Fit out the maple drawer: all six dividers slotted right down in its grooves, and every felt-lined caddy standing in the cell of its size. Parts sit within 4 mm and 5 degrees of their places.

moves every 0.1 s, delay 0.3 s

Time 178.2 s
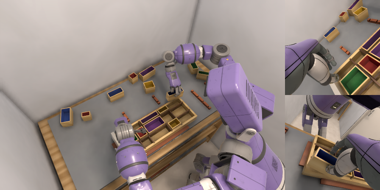C554 R550735425503600496541495409028t517537625i526579626m503581626r490540566e606682452 L478728357500600500532500405020t514471624i521434626m504438626r490460566e510681264

hold
hold
hold
R500501500
R500504501499500500500
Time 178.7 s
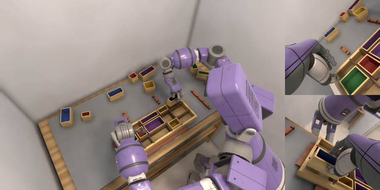C554 R550738421504600495552494415028t517537625i526579626m503581626r490540566e603683451 L478728357500600500532500405020t514471624i521434626m504438626r490460566e510681264

R500506501498500500500
R499506501497501500500
R499505501497501499500
R499506501497500499500
R499506501497500500500
R500506501497500500500
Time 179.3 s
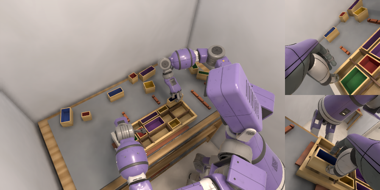C554 R550740422504600492551491414028t517537625i526579626m503581626r490540566e603685451 L478728357500600500532500405020t514471624i521434626m504438626r490460566e510681264

R500506501
R500506501499500500500
R500505501
R501503502
R501503502501500500500
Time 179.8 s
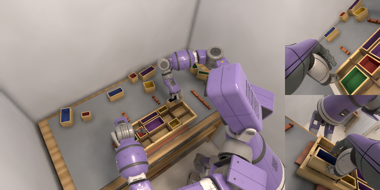C554 R549744422504599488551487415028t517537625i526579626m503581626r490540566e602687451 L478728357500600500532500405020t514471624i521434626m504438626r490460566e510681264

R501504500502500500500
R500506498503500501500
R501506497505500502500
R501505497505500502500
R500505497503500501500
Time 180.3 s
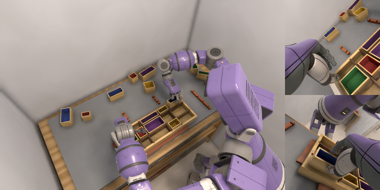C554 R550746422504599490551489415028t517537624i526580626m503581626r490540566e603688451 L478728357500600500532500405020t514471624i521434626m504438626r490460566e510681264

R500506499e498497499
R500506499501500500500e498497499
R500505500e500500500
R501507499
R500506500
